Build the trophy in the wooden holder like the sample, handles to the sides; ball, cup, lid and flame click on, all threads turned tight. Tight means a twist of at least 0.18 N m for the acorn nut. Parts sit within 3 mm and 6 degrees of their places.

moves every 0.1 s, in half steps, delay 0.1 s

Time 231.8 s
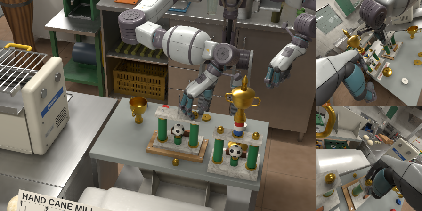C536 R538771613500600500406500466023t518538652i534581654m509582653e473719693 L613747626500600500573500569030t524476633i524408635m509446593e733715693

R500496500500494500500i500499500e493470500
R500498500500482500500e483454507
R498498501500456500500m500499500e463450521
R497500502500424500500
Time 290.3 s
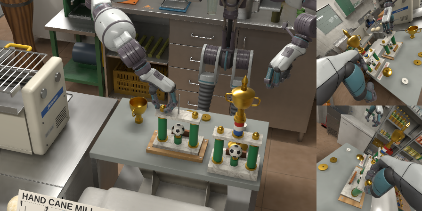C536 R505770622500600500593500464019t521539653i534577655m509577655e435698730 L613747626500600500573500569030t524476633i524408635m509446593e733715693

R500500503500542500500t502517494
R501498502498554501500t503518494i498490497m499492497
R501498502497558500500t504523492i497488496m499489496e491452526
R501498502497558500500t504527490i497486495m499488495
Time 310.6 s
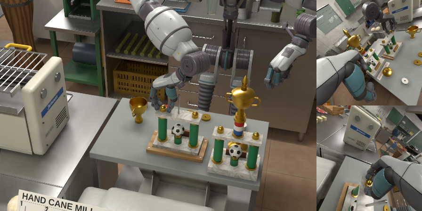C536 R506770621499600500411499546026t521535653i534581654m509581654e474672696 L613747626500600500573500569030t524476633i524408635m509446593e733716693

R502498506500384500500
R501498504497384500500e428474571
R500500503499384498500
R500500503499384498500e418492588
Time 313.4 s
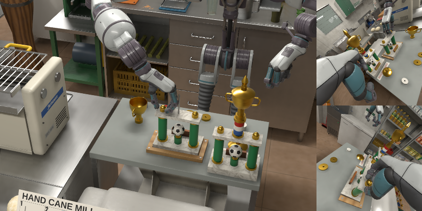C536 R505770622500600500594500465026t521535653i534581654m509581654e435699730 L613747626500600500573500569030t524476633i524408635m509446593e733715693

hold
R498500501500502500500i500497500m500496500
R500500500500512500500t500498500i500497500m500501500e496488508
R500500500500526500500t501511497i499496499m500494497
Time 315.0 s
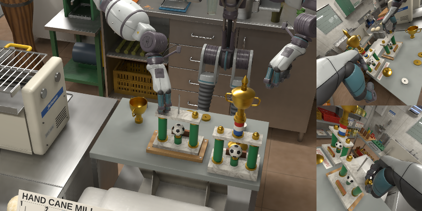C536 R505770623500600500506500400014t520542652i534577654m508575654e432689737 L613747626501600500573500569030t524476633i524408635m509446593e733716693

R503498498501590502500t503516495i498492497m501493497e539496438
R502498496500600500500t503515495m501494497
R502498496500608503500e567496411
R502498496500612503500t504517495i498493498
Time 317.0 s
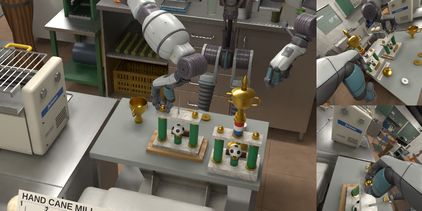C536 R505770622500600500429500570019t520537654i534578654m509575654e474678694 L613747626500600500573500569030t524476633i524408635m509446593e733715693

Rt500498500i500504500m500504500
Rt500497500i500503500m500505500
Ri500501500
Rt501499500i500499500m500503500
hold
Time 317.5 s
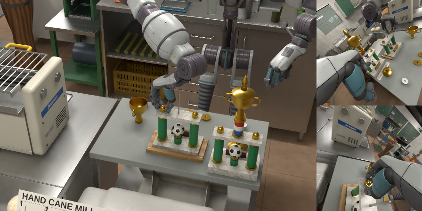C536 R505770622500600500429500570026t520535653i534581654m509580655e474678694 L613747626500600500573500569030t524476633i524408635m509446593e733715693

R502498499i500500501e508488497
R502498499500498500500i500501500e513476498
R503498500500486500500e513468501
R501498502500464500500
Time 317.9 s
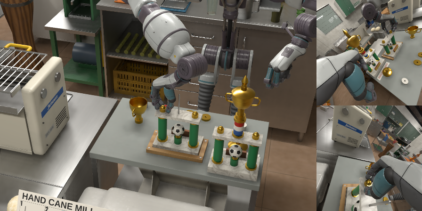C536 R506770621500600500428500570026t521534653i534581655m509581654e476675694 L613747626500600500573500569030t524476633i524408635m509446593e733715693

R500500503500426500500
R498500501500398500500
R498498504500388500500
R501498504500384500500e437468559
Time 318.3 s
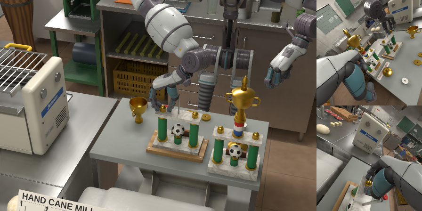C536 R505770621500600500404500527026t522536653i534581654m509582654e472669699 L613747626500600500573500569030t524476633i524408635m509446593e733715693

R502498503498384501500
R501498502497384500500e421484578
R500502503499384498500e415492587
R497500502499386498500e419502589
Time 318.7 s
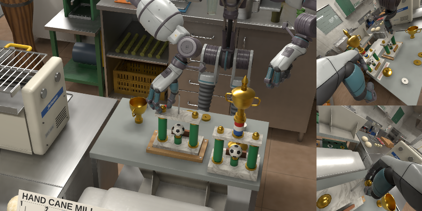C536 R506770622499600501416500445026t521535653i534581654m509582655e457664712 L614747626500600500573500569030t524476633i524408635m509446593e733715693

R494500502499396498500
R496498501498404497500e442510570
R498502501499420496500
R499500498499438496500
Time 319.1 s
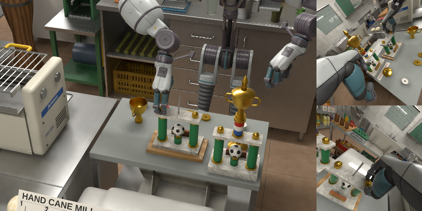C536 R505770622498600501480500402026t521535653i534581654m509582655e444664728 L613747626500600500573500569030t524476633i524408635m509446593e733715693

R500496497500450497500e489492523
R499500498500452497500
R499498498500452497500
R497502500500454497500e479534512
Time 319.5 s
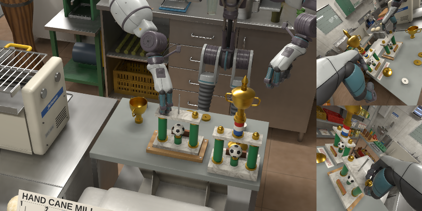C536 R505770622499600500522500402026t521535653i534581654m509582654e441664733 L613747626500600500573500569030t524476633i524408635m509446593e733715693

R496500498499456498500e468570513
R496502498500456500500e463592517
R497502500502454499500e468598510
R497500500500454497500e479594505
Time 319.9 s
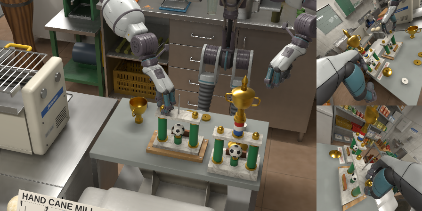C536 R505770622499600500553500415026t521535653i534581654m509582655e435676735 L613747626500600500573500569030t524476633i524408635m509446593e733715693

R498504501502448499500
R499496498500440500500
R500504500502436499500
R499506498502444499500
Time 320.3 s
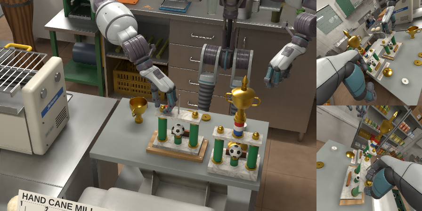C536 R505769622499600499582500442026t521535653i534581654m509582654e433692734 L613747626500600500573500569030t524476633i524408635m509446593e733715693

R500502497502468499500
hold
hold
hold
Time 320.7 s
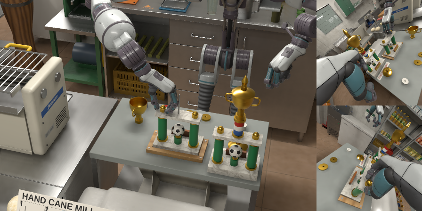C536 R505770622500600500594500465026t521535653i534581654m509582654e435698730 L613747626500600500573500569030t524476633i524408635m509446593e733715693

hold
R499502498t500503500i500498500m500497500
Rt500505500i500496500m500495500
Ri500496500m500495500
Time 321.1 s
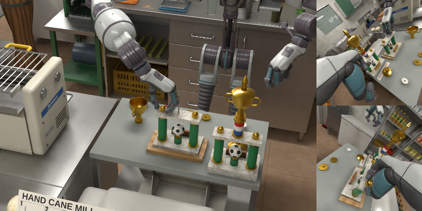C536 R505770622500600500594500465026t521535653i534581654m509581654e435698729 L613747626500600500573500569030t524476633i524408635m509446593e733715693

R500500500498502501500t500500499i500501500m501500500
R500500503498514501500t501512496i499495498m500495497
R500500503500528500500t502524492i498489497m499489495e488480518
R501500502500542500500t504534487i498483495m499484493
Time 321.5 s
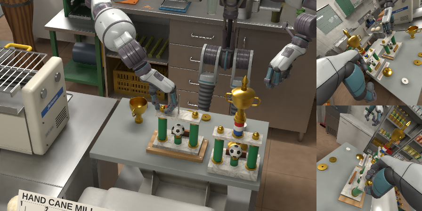C536 R505770622500600500592500461019t521539652i534578654m509578654e435697730 L613747626500600500573500569030t524476633i524408635m509446593e733715693

R501498502500552500500t505534485i497483494m499483492
R501498502500558500500t504529489i497486495m499485494e491452526
R503498500498558501500t502522492i498490496m500488495
R502498499498556501500t501518494i499490497m500490496
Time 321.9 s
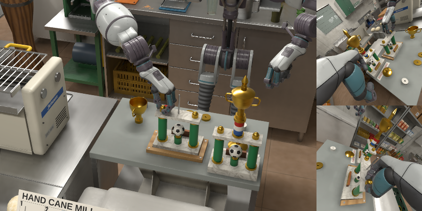C536 R504771622500600501572501431013t522543652i533576654m508576654e432690735 L613747626500600500573500569030t524476633i524408635m509446593e733715693

R502498499497554500500t501517494i499491497m500492496
R503500500500552500500t500516495i498492498m500492497e501484502
R501500502500552500500t500514496i498493498m500493497e494522502
R500500500498558501500m500492497e493544500
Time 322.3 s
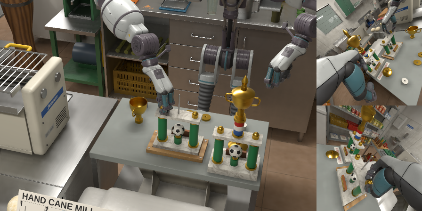C536 R505770622500600500539500408014t522542652i534576654m508576654e433682737 L613747626500600500573500569030t524476633i524408635m509446593e733715693

R500498500498566501500t501513496i499494498
R500498500498570501500m500493497
R502500499498576501500
R502498499500588500500t500513496i498493498e536496440
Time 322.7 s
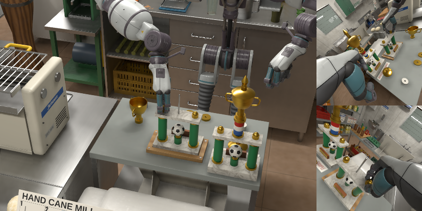C536 R505771622500600500493500400015t522542652i534577654m509576654e433688735 L613747626500600500573500569030t524476633i524408635m509446593e733715693

R502498499500598500500t500514496m500492497
R500498497500608503500e565494412
R500498497500614503500
R500498500502616503500e582508408
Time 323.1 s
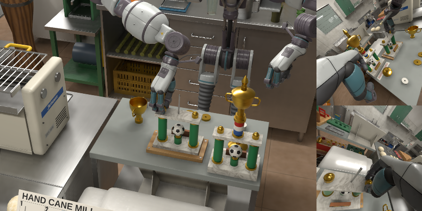C536 R506771622501600499430500429015t523541653i534576654m509576654e442688721 L613747626501600500573500569030t524476633i524408635m509446593e733716693

R500500500504614502500e588490413
R502500499504614502500t499513496i499495498m500495498e598450421
R500498500501616502500t499512496e604426429
R500498500501616502500t499511497e592448442
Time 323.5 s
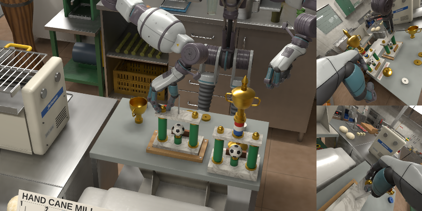C536 R506771621501600499400501506015t523541653i534576654m509576654e460685703 L613747626501600500573500569030t524476633i524408635m509446593e733715693

R500496500503604500500e566482458
R500496500503562500500t499513496
hold
R501496504500502500500
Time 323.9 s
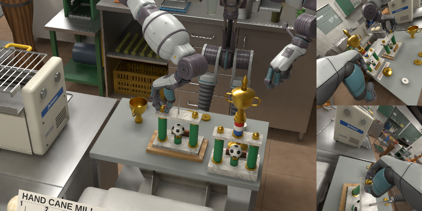C536 R505771621500600500428500570015t522541653i534577654m509576654e474679694 L613747625501600500573499569030t524476633i524408635m509446593e733716693

hold
hold
Rt499509497i499496499m500496498
Rt500503500i500499500m500499500e507486500
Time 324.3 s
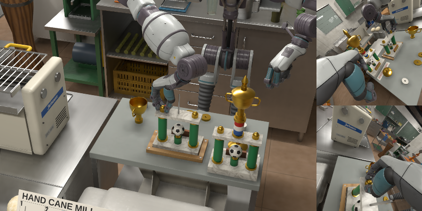C536 R506771621500600500429500571015t522541653i534577654m509576654e474679694 L613747626500600500573500569030t524476633i524408635m509446593e733715693

Rt500499500i500501500m500501500
Re507486500
Rt500499500i500501500m500501500
hold
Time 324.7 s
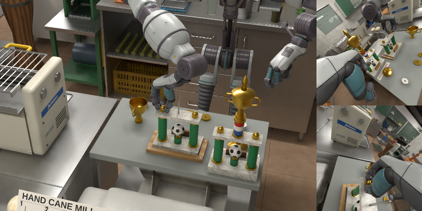C536 R506770622500600500429500570019t522539653i534578654m509577654e475676694 L613747626500600500573500569030t524476633i524408635m509446593e733715693

Rt500498500i500502500m500503500
Rt500498499
hold
Rt500498500m500501500
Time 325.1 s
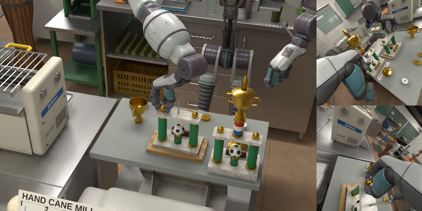C536 R506770622500600500429500570023t522537653i534580654m509580654e476676694 L613747626500600500573500569030t524476633i524408635m509446593e733715693

Ri499500500m500501500
Re504492499
R499498498500498500500
R500496500500486500500e502482503
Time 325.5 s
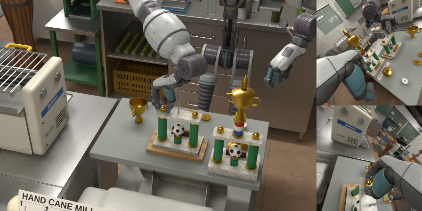C536 R506770622500600500429500570026t522535653i534581654m509581654e476676694 L613747626500600500573500569030t524476633i524408635m509446593e733715693

R500498500500466500500
R501498502500430500500
R500500503500400500500
R500498503500388500500
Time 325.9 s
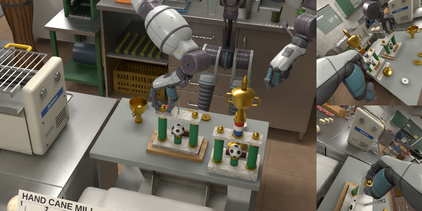C536 R506770621500600500408500539025t522535653i533581654m509581654e474671696 L613747626500600500573500569030t524476633i524408635m509446593e733715693

R501500504500386500500t499499500
R501498504498384501500e428472568
R500500503497384500500e422476580
R500500503499384498500
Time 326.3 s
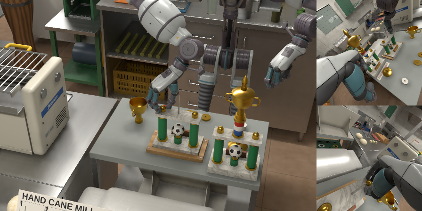C536 R505770622499600501410499456026t522535653i533581654m509581654e462665708 L613747626500600500573500569030t524476633i524408635m509446593e733715693

R497498502499386498500e415504592
R497502502499394498500
R496500501499402496500e442510570
R497500500499418496500
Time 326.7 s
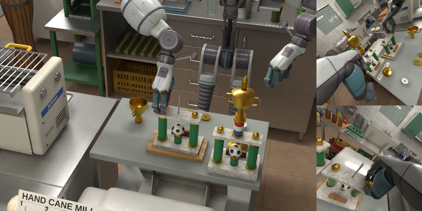C536 R505770622498600501470500405026t522535653i533581654m509581654e446665725 L613747626500600500573500569030t524476633i524408635m509446593e733715694

R499498498498436497500e475502535
R500498500499448498500
R499498498500452497500
R497500500500452497500
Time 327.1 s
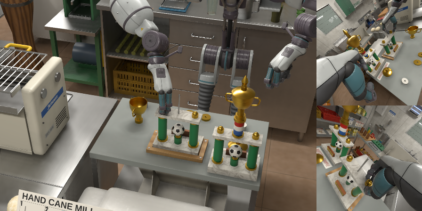C536 R505770622498600500517500401026t522535653i533581654m509581654e440665732 L613747626500600500573500569030t524476633i524408635m509446593e733716693

R496500498500452497500e484530509
R499500498500454497500e470566514
R499500498500456497500e464590515
R494502499502456499500e469596512
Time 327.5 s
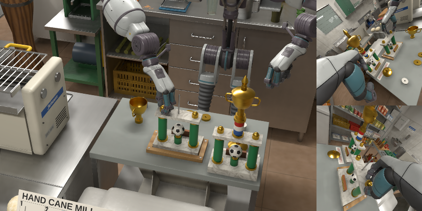C536 R505770622499600500550500413026t522535653i533581654m509581654e437671735 L613747626500600500573500569030t524476633i524408635m509446593e733715693

R496502501502454499500e480594502
R499500498502448499500
R499502498502440499500
R500502497500436500500
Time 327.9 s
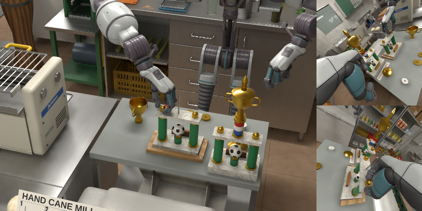C536 R504770622499600500578501437026t522535653i533581654m509581654e432690735 L613747626500600500573500569030t524476633i524408635m509446593e733716693

R499502498500444500500
R500502500502468499500
hold
hold
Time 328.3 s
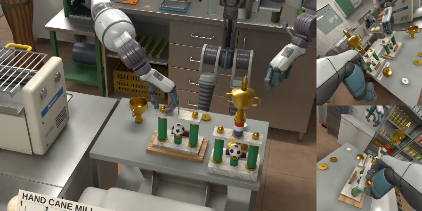C536 R504770622500600500594500465026t522535653i533581654m509581654e435698730 L613747626500600500573500569030t524476633i524408635m509446593e733716693

hold
hold
Rm500499500
R500504497t500504500i500497500m500495500
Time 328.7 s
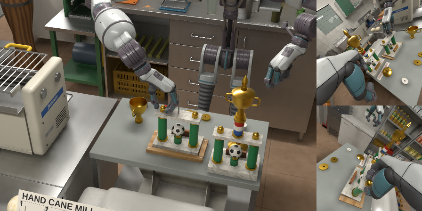C536 R504770622500600500594500465026t522535653i533581654m509581654e435698730 L613747626500600500573500569030t524476633i524408635m509446593e733715693

Ri500496500
R500500500500502500500i500496500
R498500501500514500500t500505499i500498500m500497499
R498500501500528500500t502520493i499492497m499490495e489480520
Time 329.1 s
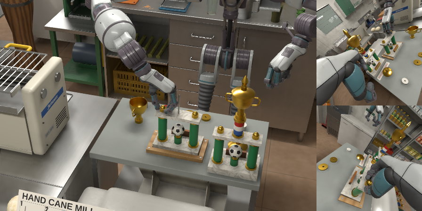C536 R505770622500600500593500463020t522538653i534577654m509578655e435698729 L613747626500600500573500569030t524476633i524408635m509446593e733715693

R500500503498542501500t503526491i498490496m499488494
R501500502498552501500t503523492i498490496m499488495
R501500502500558500500t504527490i498487496m499487495e490452524
R501500502499560498500
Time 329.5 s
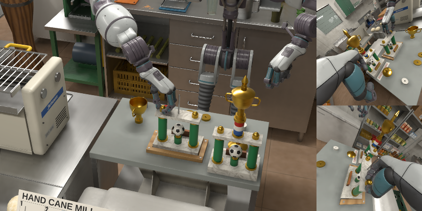C536 R504771622499600500576501435014t520541652i534576654m509576653e433693734 L613747626500600500573500569030t524476633i524408635m509446593e733715693

R503498500497556500500t505526490
R502498499498552501500t505524491i497489496m500488495
R502500499500552500500t505521492i498490496m500490495e503486500
R503500500500554500500t505518494i498492497m500492496e495522503
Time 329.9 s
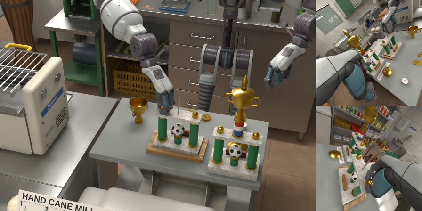C536 R505771622500600500544500410014t520542652i534576654m508575654e432682737 L613747626500600500573500569030t524476633i524408635m509446593e733716693

R502500499498558501500t505516495i498493498m500493497e494542499
R502498499498564501500
R502498499498570501500
R503498498498576501500t503515495i498491497
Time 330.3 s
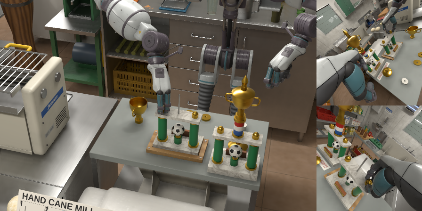C536 R505771623500600500500500400014t522542652i534577654m508575654e432688737 L613747626501600500573500569030t524476633i524408635m509446593e733715693

R503498498500588500500t503517495e538496439
R502498496501598502500
R502498496501608502500e567496408
R502498496500614503500
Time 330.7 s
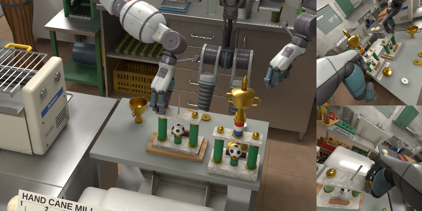C536 R505771622501600500438501422015t521541652i534577654m508575654e439688725 L613747626501600500573500569030t524476633i524408635m509446593e733716693

R502498496501616504500e582510408
R503498498502616503500e590492412
R502500499504616502500e601444418
R502498499503616500500e604422429
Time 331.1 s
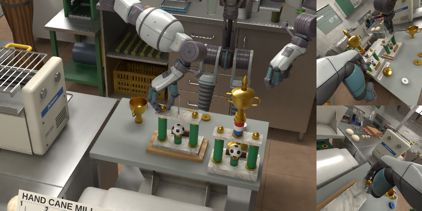C536 R506771622501600499400501496014t521541652i534577654m508575654e455689707 L613747626501600500573500569030t524476633i524408635m509446593e733715693

R499498498503614500500t504516495i498492497m500494497e590450444
R499498498503604500500t504515495e572474456
R500496500503566500500e546482475
Rt504517494m500493497
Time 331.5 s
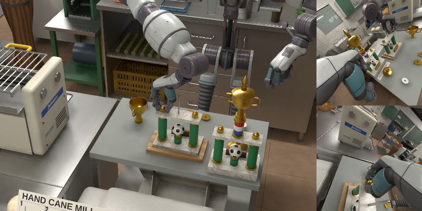C536 R506771621500600499426500567015t521541652i533577654m508575654e473678695 L614747626500600500573500569030t524476633i524408635m509446593e733715693

Rt504520493i498489496m500491496
Rt503513496i499492498m500494498
Rt502510497i499494498m500496498
Rt501504499i499498499m500499499
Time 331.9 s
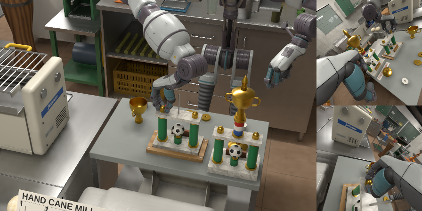C536 R506771621500600499429500570015t522541652i534577654m508575654e475677694 L613747626500600500573500569030t524476633i524408635m509446593e733715693

Rt499500500i499500500m500501500
R500496503t500499500i500501500
Rm500501500
Ri500501500m500501500
R500500500t500500499i500502500m500502500
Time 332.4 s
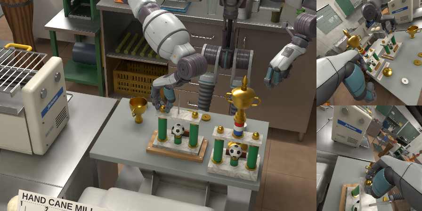C536 R506770622500600500429500570019t521538653i533579654m508576654e475677694 L613747626500600500573500569030t524476633i524408635m509446593e733715693

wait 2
Ri500499500
R500498500500498500500i500498500
R500498500500488500500
R500498500500470500500
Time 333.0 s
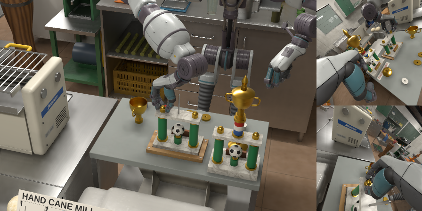C536 R506770621500600500428500569021t521538652i533579654m508578654e475677694 L613747626500600500573500569030t524476633i524408635m509446593e733715693

R501500502500434500500
R501500502500402500500e467458533
R500498503500388500500
R501498504498384501500e443458558
